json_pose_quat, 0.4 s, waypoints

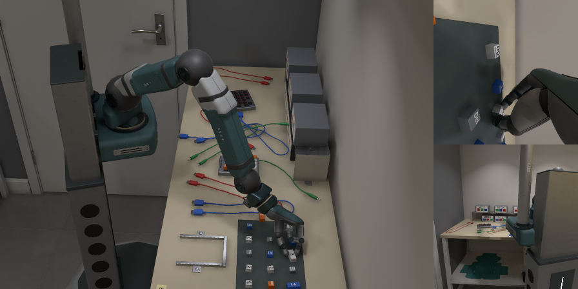R 454 -508 16, -9 -69 -72, 99 -13 0, 4, tips 15 32 124, 16 60 126, 7 44 67. Base. Camera -10 -1475 1184, 19 78 -60, 97 -24 0
{"arm": {"position": [0.454, -0.508, 0.016], "rotation": [0.246, 0.698, 0.611, -0.282], "gripper": 0.004, "thumb": [0.015, 0.032, 0.124], "index": [0.016, 0.060, 0.126], "middle": [0.007, 0.044, 0.067]}, "base": [0.000, 0.000, 0.000]}

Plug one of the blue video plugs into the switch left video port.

{"arm": {"position": [0.455, -0.510, 0.016], "rotation": [0.155, 0.781, 0.569, -0.207], "gripper": 0.000, "thumb": [0.016, 0.037, 0.123], "index": [0.017, 0.055, 0.124], "middle": [0.006, 0.044, 0.067]}}
